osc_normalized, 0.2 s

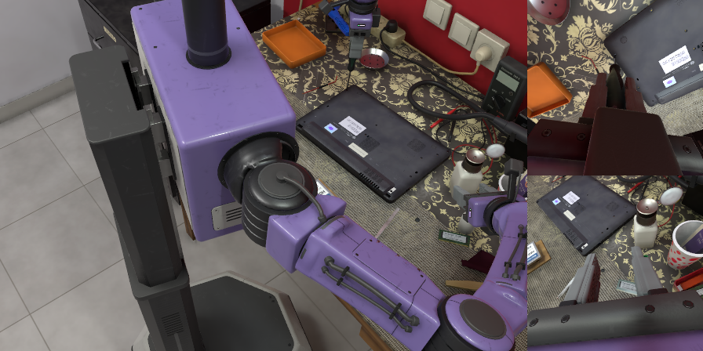R 511 -168 178, 20 79 -58, 97 -24 0, 42. L 502 334 159, 0 0 -100, -41 -91 0, 23. Base. Camera -107 -685 1096, 21 59 -78, 94 -34 -1

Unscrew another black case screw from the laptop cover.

[0.000, 0.000, 0.000, 0.000, 0.000, 0.000, 0.11, -0.009, -0.007, 0.013, 0.000, 0.000, -0.491, 0.99, 0.000, 0.000, 0.000]
